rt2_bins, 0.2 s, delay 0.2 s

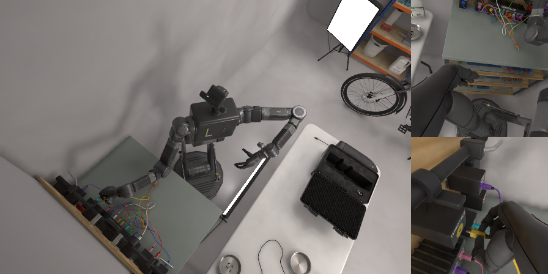R 285 -754 162, 31 -43 -85, -81 -59 0, 0, tips 17 37 105, 18 59 108, 7 45 63, -10 42 56, -22 41 51. L 236 134 258, -63 -41 -66, -71 65 27, 96, tips 15 12 123, 21 -106 124, 4 -106 125, -13 -107 122, -28 -104 102. Base. Camera 755 -456 1720, -43 24 -87, 28 95 13

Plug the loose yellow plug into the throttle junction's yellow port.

0 129 129 128 128 128 128 255 128 128 128 128 128 128 128 128 128 128 128 128 128 128 128 128 128 128 128 128 128 0 128 128 128 128 128 128 128 128 128 128 128 128 128 128 128 128 128 128
